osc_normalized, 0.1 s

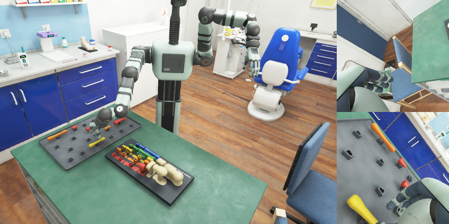R 525 -421 67, 0 0 -100, -68 -74 0, 13, tips 13 21 105, 13 58 105, 5 36 62, -8 34 55. L 436 353 428, 0 0 -100, -100 0 0, 81, tips 13 10 103, 18 -89 104, 3 -89 105, -11 -90 102. Base. Camera 1403 -106 796, -84 6 -54, 4 100 5

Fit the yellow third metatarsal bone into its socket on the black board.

[-0.003, -0.006, -0.038, 0.000, 0.000, 0.000, 0.66, 0.000, 0.000, 0.000, 0.000, 0.000, 0.000, 0.000, 0.000, 0.000, 0.000, 0.000, 0.000, 0.000, 0.000, 0.000, 0.000, 0.000, 0.000, -1.00, 0.000, 0.000, 0.000, 0.000, 0.000, 0.000, 0.000, 0.000, 0.000, 0.000, 0.000, 0.000, 0.000, 0.000, 0.000]
